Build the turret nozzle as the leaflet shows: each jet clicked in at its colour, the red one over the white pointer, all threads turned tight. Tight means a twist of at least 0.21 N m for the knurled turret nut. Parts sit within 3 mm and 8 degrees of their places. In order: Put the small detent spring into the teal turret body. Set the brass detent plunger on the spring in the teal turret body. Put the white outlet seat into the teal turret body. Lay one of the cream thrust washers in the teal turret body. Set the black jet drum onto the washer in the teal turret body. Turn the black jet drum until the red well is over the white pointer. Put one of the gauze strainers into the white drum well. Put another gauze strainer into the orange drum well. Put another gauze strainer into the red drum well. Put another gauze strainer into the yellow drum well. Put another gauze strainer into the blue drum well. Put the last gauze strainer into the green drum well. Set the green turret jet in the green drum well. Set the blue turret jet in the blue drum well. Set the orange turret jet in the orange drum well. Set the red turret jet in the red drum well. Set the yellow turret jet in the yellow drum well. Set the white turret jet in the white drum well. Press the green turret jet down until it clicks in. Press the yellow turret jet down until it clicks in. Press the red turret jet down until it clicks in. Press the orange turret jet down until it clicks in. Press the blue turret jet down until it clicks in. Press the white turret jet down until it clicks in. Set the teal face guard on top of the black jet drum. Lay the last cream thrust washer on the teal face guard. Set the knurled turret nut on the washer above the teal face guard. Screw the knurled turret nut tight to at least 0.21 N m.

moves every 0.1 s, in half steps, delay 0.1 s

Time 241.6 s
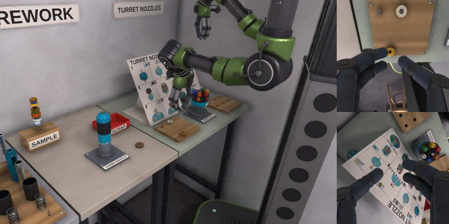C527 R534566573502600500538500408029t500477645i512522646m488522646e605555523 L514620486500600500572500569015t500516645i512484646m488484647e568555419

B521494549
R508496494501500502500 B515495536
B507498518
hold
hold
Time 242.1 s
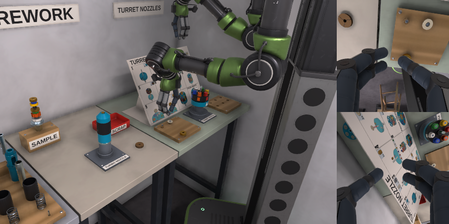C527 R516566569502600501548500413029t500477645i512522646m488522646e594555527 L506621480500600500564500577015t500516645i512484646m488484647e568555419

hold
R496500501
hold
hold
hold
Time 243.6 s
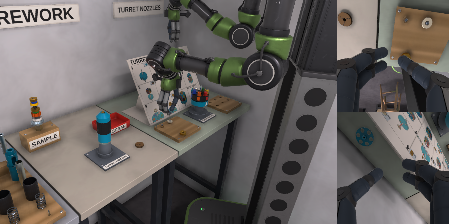C527 R507578592502600500523499403029t500477645i512522646m488522646e579555534 L507620480500600500564500577015t500516645i512484646m488484647e568555419

R487588601501542502500
R495596594503544501500
R502602587503544501500
R509606580503546501500
R514606569503546501500
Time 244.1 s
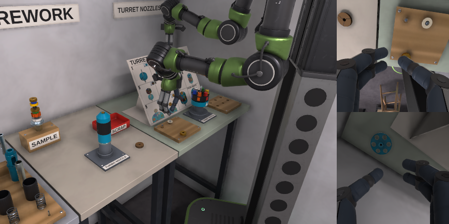C527 R505599613501600499491499400029t500477645i512522646m488522646e570553542 L507620480500600500564500577015t500516645i512484646m488484647e568555419

R518604553503548501500
R517596537503546501500
R515586523501544502500
R510578512501542502500
R507572503501542502500
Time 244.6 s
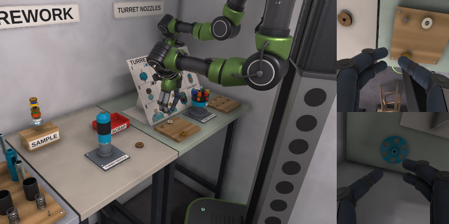C527 R508620622501600499458499409029t500477645i512522646m488522646e564551549 L507620480500600500564500577015t500516645i512484646m488484647e568555419

R502568499503540501500
R501566494503538501500
R498562494503536501500
R497556492500534500500
R497546492500530500500
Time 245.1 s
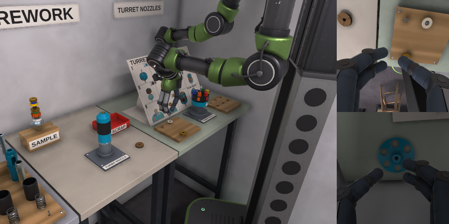C527 R508634622500600500435500424029t500477645i512522646m488522646e558548554 L507620480500600500564500577015t500516645i512484646m488484647e568555419

R500534493500522500500
R501518494
R502506496500506500500
hold
hold
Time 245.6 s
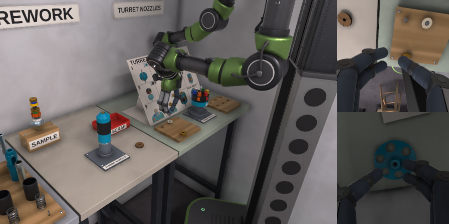C527 R508640621500600500426500433029t500477645i512522646m488522646e553545558 L507620480500600500564500577015t500516645i512484646m488484647e568555419

hold
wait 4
R499506498501494502500
R498516497501490502500
R498528497
R499536498500494500500
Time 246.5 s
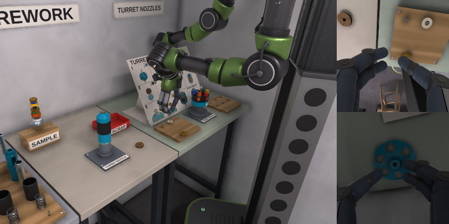C527 R507642621500600500428500430029t500477645i512522646m488522646e552545559 L507620480500600500564500577015t500516645i512484646m488484647e568555419

R499534498
R500526500
hold
hold
hold
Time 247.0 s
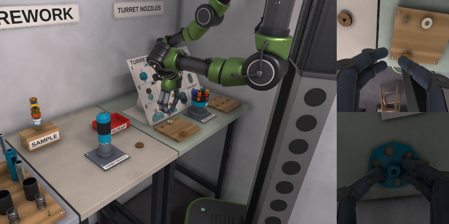C527 R507648621500600500430500429029t500477645i512522646m488522646e548541562 L507620480500600500564500577015t500516645i512484646m488484647e568555419

R501498497t500504500i500496500m500496500
R501498497t500511500i500489500m500489500
Rt500503499i500498499m500498499
Rt500506498i500495499m500496499
Rt500505498i500496499m500496499
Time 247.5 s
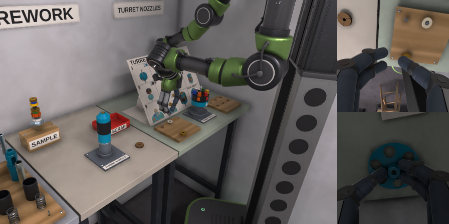C527 R507648621500600500430500429016t500483645i512516646m488517646e548541562 L507620480500600500564500577015t500516645i512484646m488484647e568555419

hold
Rt500499502i500497501m500497501
Rt500498501i500501500m500501500
Rt500502499i500499499m500499499
Rt500504498i500499499m500499499
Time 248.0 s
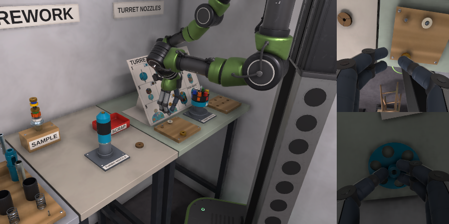C527 R507648621500600500430500429012t500485645i512514646m488514646e548541562 L507620480500600500564500577015t500516645i512484646m488484647e568555419

Rt500503499i500497500m500498500
Rt500501500i500498500
hold
Rt500502500
Ri500498499
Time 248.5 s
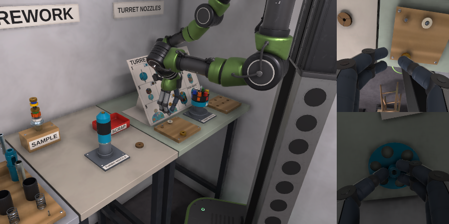C527 R507648621500600500430500429011t500485645i512513646m488513646e548541562 L507620480500600500564500577015t500516645i512484646m488484647e568555419

Rt500503499
R502494499i500497499m500498499
R502478499500498500500m500497499
R503458501500494500500
R506432501500486500500t500503499
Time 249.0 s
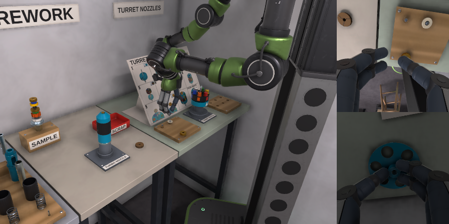C527 R507646621500600500430500428010t500486645i512513646m488513646e550543560 L507620480500600500564500577015t500516645i512484646m488484647e568555419

R505412504500478500500
R508398505500472500500
R508394505500468500500t500504499i500497499
R508392505500466500500m500497499
R507390503500464500500
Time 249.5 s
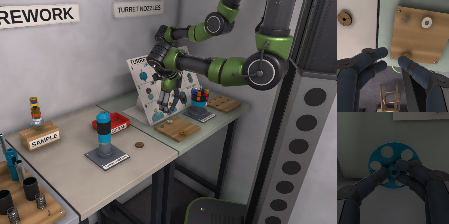C527 R508626622500600500444500417009t500486645i512513646m488513646e562550551 L507620480500600500564500577015t500516645i512484646m488484647e568555419

R503384498500464500500
R503380491500464500500
R504374481500464500500
R507372467500466500500
R508374450500470500500
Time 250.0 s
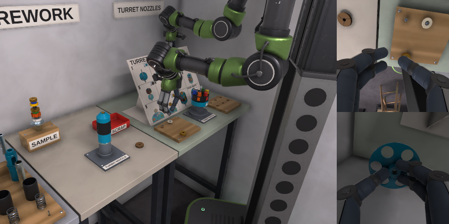C527 R508601621500600500469500405009t500486645i512513646m488513646e568552546 L507620480500600500564500577015t500516645i512484646m488484647e568555419

R511382433500472500500
R516394415500474500500
R524410401500476500500
R529432388500480500500
R534454377499482498500
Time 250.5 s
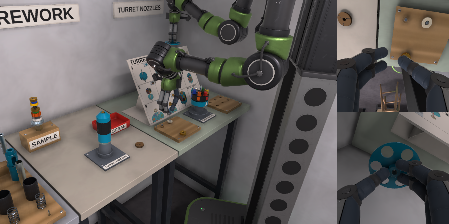C527 R512577605499600501489501401009t500486645i512513646m488513646e575555537 L507620480500600500564500577015t500516645i512484646m488484647e568555419

R536482369497482499500
R535504367497482499500
R531532372497482499500
R527552377499482498500
R521572386500482500500
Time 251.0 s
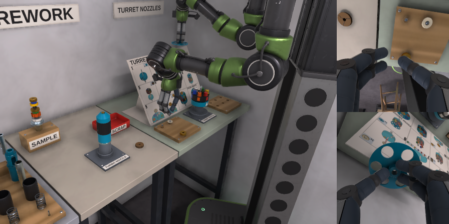C527 R519576577500600501503501400009t500486645i512513646m488513646e594555526 L507620480500600500564500577015t500516645i512484646m488484647e567555419

R517582394498484501500
R511586407498486501500
R507582419498486501500
R506566439498488501500
R505548456
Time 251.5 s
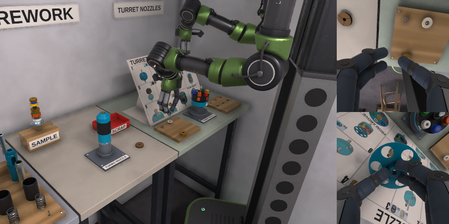C527 R522592557500600501514501401009t500486645i512513646m488513646e608553526 L507620480500600500564500577015t500516645i512484646m488484647e567555419

R502528475498496501500
hold
hold
hold
hold
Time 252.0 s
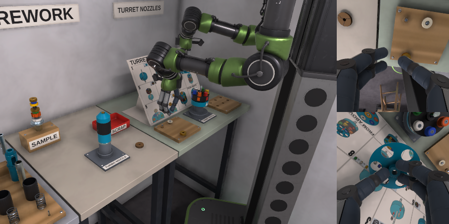C527 R522599552500600500517500401009t500486645i512513646m488513646e611552528 L507620480500600500564500577015t500516645i512484646m488484647e567555419

L500500500
L498500501 B499501499
L495498503 B497502498
L492498503500498500500 B495503498
L489498505 B494504497
L487498506 B493505496
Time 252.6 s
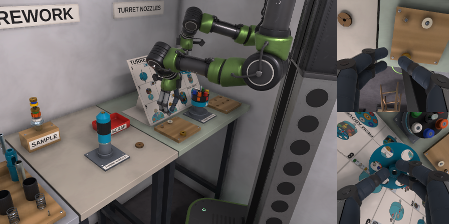C527 R524599551500600500516500401009t500486645i512513646m488513646e613552526 L507620480500600500564500577015t500516645i512484646m488484647e567555419

L482498509500498500500 B491506496
L481500511 B490507495
L477500513500496500500 B489507494
L477498513 B489507494
L476498514501496502500 B488508494
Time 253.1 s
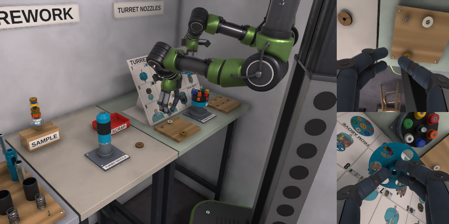C527 R531599547500600500515500401009t500486645i512513646m488513646e619552521 L507620480500600500564500577015t500516645i512484646m488484647e567555418

L473498517501496502500 B487509494
L471500515 B487509493
L472500515500496500500 B487509493
L472498515 B487509493
L472498516500496500500 B487509493
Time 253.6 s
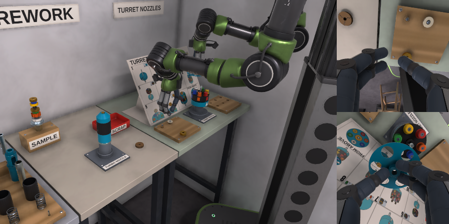C527 R538599543500600500512500401009t500486645i512513646m488513646e625552516 L507621479500600500564500577015t500516645i512484646m488484647e566555416

L472498516 B487508494
L474498515500496500500 B487508494
L475498514 B488507494
L480498513501496502500 B490507494
L480500513 B491506495
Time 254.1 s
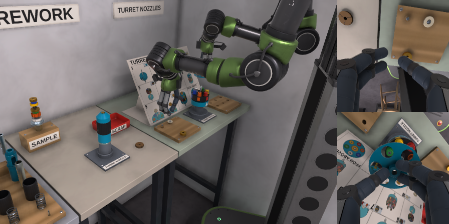C527 R546599538500600500510500400009t500486645i512513646m488513646e633552508 L507620479500600500564500577015t500516645i512484646m488484647e565554415

L480500510500498500500 B492506496
L483498508500498500500 B493505497
L488498507 B494504497
L492500503 B496502498
L495498504 B498501499
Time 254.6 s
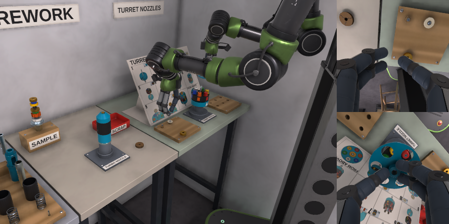C527 R550599536500600500508500400009t500486645i512513646m488513646e636552505 L506620479500600500564500577015t500516645i512484646m488484647e564553415

hold
hold
hold
hold
hold
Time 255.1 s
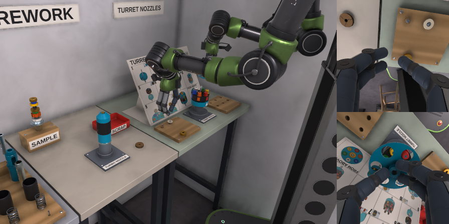C527 R550599536500600500508500400009t500486645i512513646m488513646e636552504 L506620480500600500564500577015t500516645i512484646m488484647e564553415

R486502498500504500500
R466510499500508500500
R440524499500514500500
R423534499500518500500
R426536500500518500500
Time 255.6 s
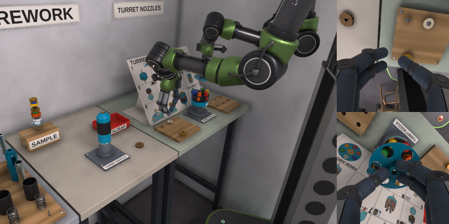C527 R541602536500600500501500400009t500486645i512513646m488513646e627554506 L506620480500600500564500577015t500516645i512484646m488484647e564553415

R440528499500514500500
R468516498500508500500
hold
hold
R502498499
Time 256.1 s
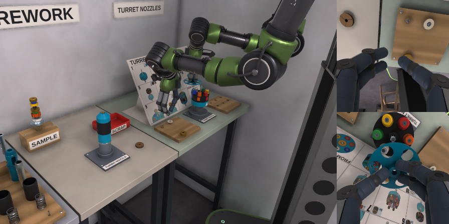C527 R533606536500600500495500400009t500486645i512513646m488513646e618555508 L506620480500600500564500577015t500516645i512484646m488484647e564553415

hold
hold
hold
R500500500
hold
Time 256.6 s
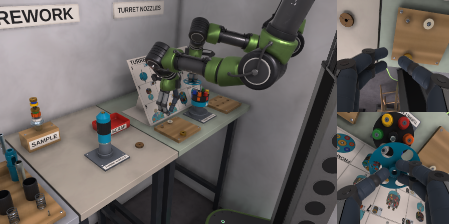C527 R533606536500600500495500400009t500486645i512513646m488513646e618555508 L506620480500600500564500577015t500516645i512484646m488484647e564553415

R503500500
hold
hold
hold
R520500497
R538502493
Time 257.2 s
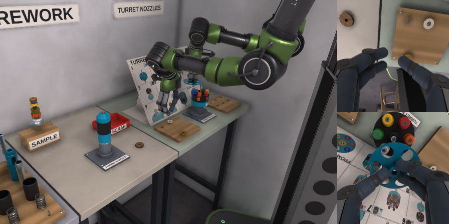C527 R534607536500600500495500400009t500486645i512513646m488513646e619555508 L506620480500600500564500577015t500516645i512484646m488484647e564553415

R555504492
R559508491t500503499m500496498
R545514492
R526522495
R509524498
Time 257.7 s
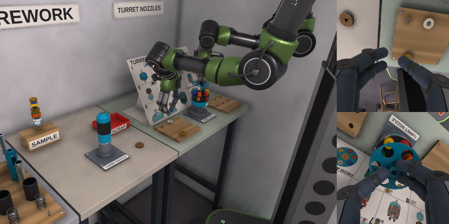C527 R544609535500600500495500400009t500486645i512513646m488512645e628554506 L506620480500600500564500577015t500516645i512484646m488484647e564553415

R504526499
R502526499
R502524499
R502522499
R502518499
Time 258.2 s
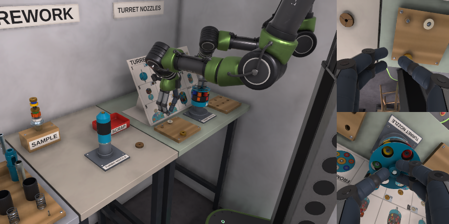C527 R544615535500600500495500400009t500486645i512513646m488512645e629554506 L506620480500600500564500577015t500516645i512484646m488484647e564553415

R502512499
hold
hold
hold
R502498499500494500500
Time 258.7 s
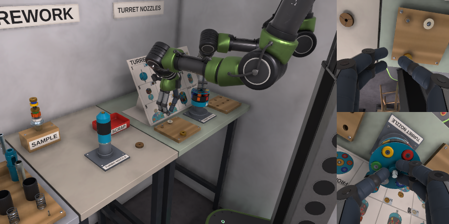C527 R544617535500600500495500400009t500486645i512513646m488512645e628554506 L506620480500600500564500577015t500516645i512484646m488484647e564553415

R502498499500488500500
R502498499501482502500
R502498499501482502500
R502500499500486500500
Rt500504499m500498500
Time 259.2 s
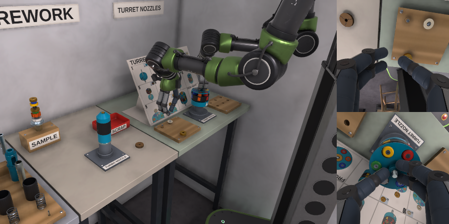C527 R544616535500600500506500400009t500486645i512513646m488512645e630553506 L506620480500600500564500577015t500516645i512484646m488484647e564553415

hold
hold
R502498499
hold
hold
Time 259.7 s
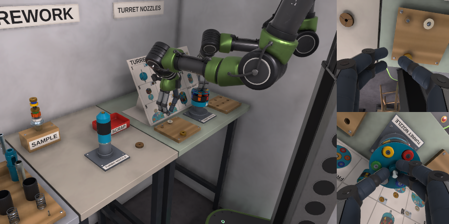C527 R544617535500600500507500400009t500487645i512513646m488513646e630553506 L506620480500600500564500577015t500516645i512484646m488484647e564553415

hold
R503498498
hold
hold
hold
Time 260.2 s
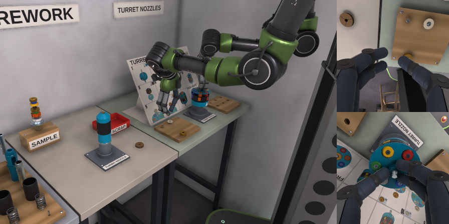C527 R544616535500600500507500400009t500487645i512513646m488513646e630553506 L506620480500600500564500577015t500516645i512484646m488484647e564553415

Rt500502499i500498499m500498499
Rt500501500i500499500m500499500
Rt500498500i500502500m500502500
Rt500497500i500503500m500503500
Rt500496500i500504500m500505500
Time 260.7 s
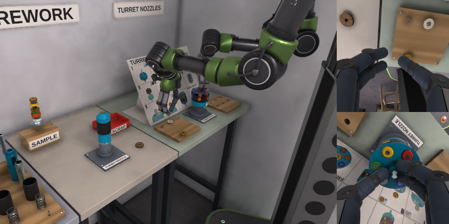C527 R544616535500600500507500400013t500485645i512515646m488514646e631553506 L506620480500600500564500577015t500516645i512484646m488484647e564553415

Rt500494500i500506500m500506500
Rt500495500
hold
Rt500497501i500503501
Rt500497501
hold
Rt500497500
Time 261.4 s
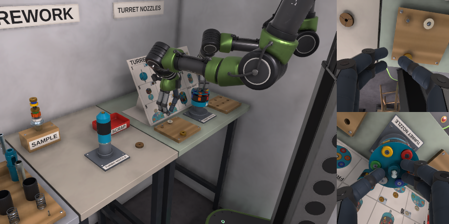C527 R544616534500600500507500400024t500479646i512520646m488520646e630553506 L506620480500600500564500577015t500516645i512484646m488484647e564553415

Ri500502500
hold
Rm500501500
Ri500502501
R502490499 L503504508t500507500i500493500m500493500
R502472499t500500501i500502501 L505512522
R504454502500502500500t500501500i500500501 L509526544500502500500
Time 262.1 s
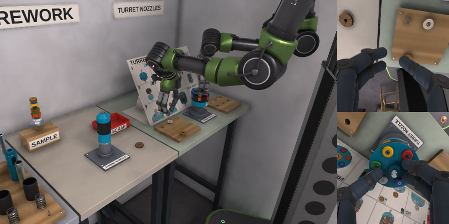C527 R544615534500600500507500400028t500476646i512522647m488521646e631553506 L506621481500600500564500577024t500521645i512480646m488480647e563553415

R509446508500504500500i500499500 L512544567500504500500
R525450526500512500500 L516560582
R547462547500524500500t500501500i500499499 L517566589501504502500
R566474568500534500500 L518560580501504502500
R580482582500542500500 L514548563
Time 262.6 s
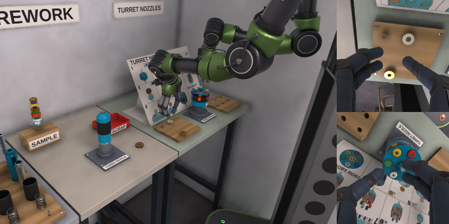C527 R550605542500600500494500400026t500478646i512521647m488521646e633553503 L509633498500600500566500575029t500523645i512477647m488477647e555549427

R589486590502546499500 L509530541
R591486593502548499500 L505514519
R590488592502546499500
R588490589502544499500
R576492577503540500500
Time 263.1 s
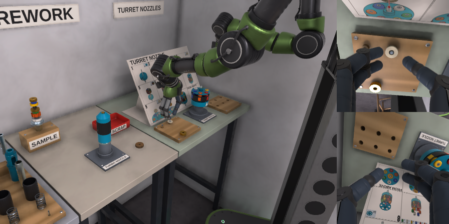C527 R569603562500600499461499408026t500478646i512521647m488521646e630552493 L510637503500600500566500575029t500523645i512477647m488477647e552546432

R561494561503532500500
R539496540502522499500
R522496521
hold
R503498500
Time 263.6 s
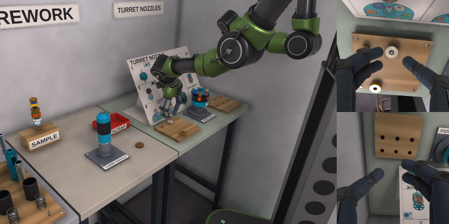C527 R577602571500600499447499415026t500478646i512521647m488521646e625553492 L510638503500600500566500575029t500523645i512477647m488477647e552546432

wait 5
L502498499
hold
hold
L500510500
L500522500500502500500
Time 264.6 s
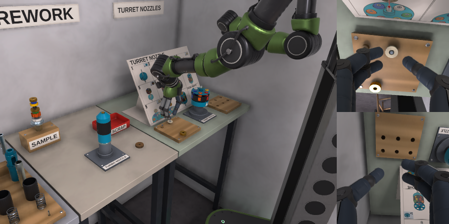C527 R577602571500600500447500415026t500478646i512521647m488521646e625553492 L510638503500600500566500575029t500523645i512477647m488477647e552546433

L500532500
L500532500
L500528497
L500520497
hold
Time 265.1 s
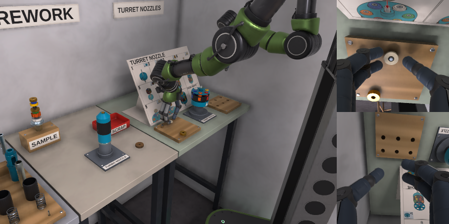C527 R577602572500600500447500415026t500478646i512521647m488521646e625553492 L509644504500600500567500574029t500523645i512477647m488477647e548543437

L502504499
L502500499
Lt500497500i500504500m500504500
Lt500496500i500505500m500505500
Li500505500m500505500
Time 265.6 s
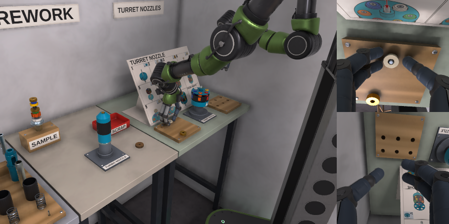C527 R577602571500600500447500415026t500478646i512521647m488521646e625553492 L510645504500600500567500574026t500522645i512479647m488479647e548543437

Lt500496500i500505500m500505500
Lt500501500i500501500m500501500
Lt500497499i500503499m500503499
Lt500494498i500504498m500505498
hold
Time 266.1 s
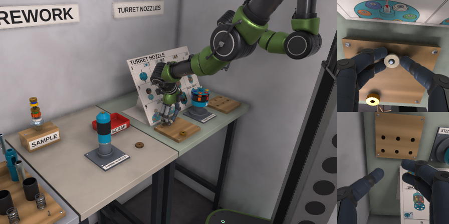C527 R577602571500600500447500415026t500478646i512521647m488521646e625553492 L510645504500600500567500574018t500519645i512484646m488484646e548543437

hold
Li500503499
hold
hold
L502482499
L502468499
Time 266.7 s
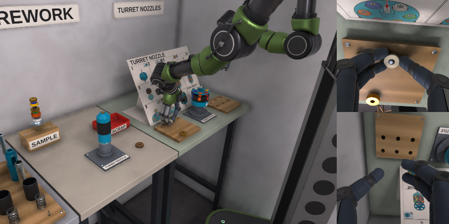C527 R577602571500600500447500415026t500478646i512521647m488521646e625553492 L509645504500600500567500574016t500517644i512484646m488484646e548543437

L507452502
L518444506
L536430520
L553420532
L566416542
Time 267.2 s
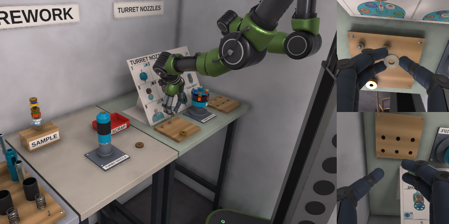C527 R577602571500600500447500415026t500478646i512521647m488521646e625553492 L514632507499600500567500574016t500517644i512484646m488484646e556548431

L573416544
L577416549
L579420552
L580426556
L583436560
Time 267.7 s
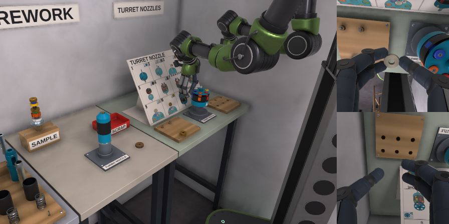C527 R577602571500600500447500415026t500478646i512521647m488521646e625553492 L531614519499600500567501574016t500517644i512484646m488484646e563549431

L580452566
L576470567
L560488557
L543498542
L524502524
